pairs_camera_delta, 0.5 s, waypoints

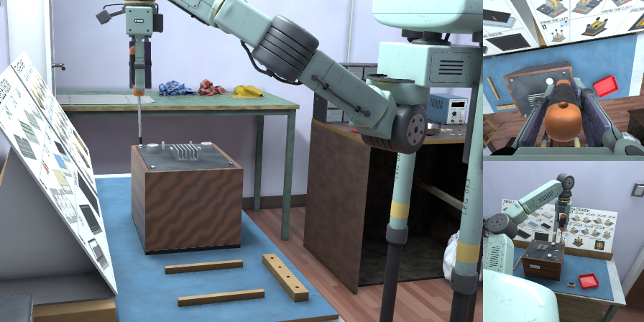R -209 -166 1200, -3 97 23, -14 -24 96, 29. Base. Camera 441, 4 -97 -24

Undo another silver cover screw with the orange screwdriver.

position x=-1 y=-1 z=+1 rotation rx=-2.2 ry=+57.8 rz=+13.9 grip=-29 | base forward=+0 left=+0 turn_left=+0.0
